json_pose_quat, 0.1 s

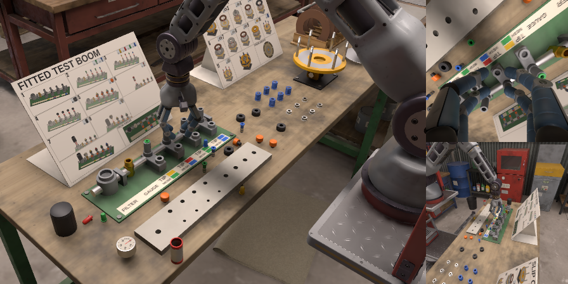R 798 65 912, 0 1 -100, 58 82 0, 24, tips 18 -20 146, 18 20 146, -18 20 146, -18 -20 146. Base. Camera 162 734 1576, 48 -63 -61, -78 -63 3
{"arm": {"position": [0.798, 0.065, 0.912], "rotation": [0.003, -0.303, -0.953, -0.003], "gripper": 0.024, "thumb": [0.018, -0.020, 0.146], "index": [0.018, 0.020, 0.146], "middle": [-0.018, 0.020, 0.146], "ring": [-0.018, -0.020, 0.146]}, "base": [0.000, 0.000, 0.000]}

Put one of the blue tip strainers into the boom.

{"arm": {"position": [0.763, 0.032, 0.889], "rotation": [0.006, -0.440, -0.898, 0.000]}}
